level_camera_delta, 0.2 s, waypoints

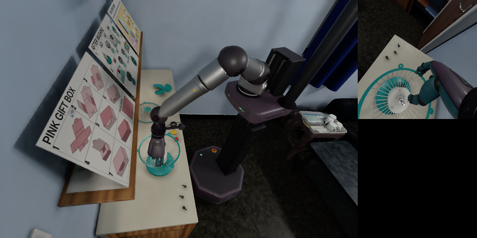R -36 748 452, -1 96 27, -3 27 -96, 62, tips 15 8 124, 24 86 125, 6 86 125, -10 41 66, -22 39 59. Base. Camera 957, 5 73 69, 100 -8 0

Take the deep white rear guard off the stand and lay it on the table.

R495512466502493500499t500500500i500501500m500500500r500500500l501500500 B500500500
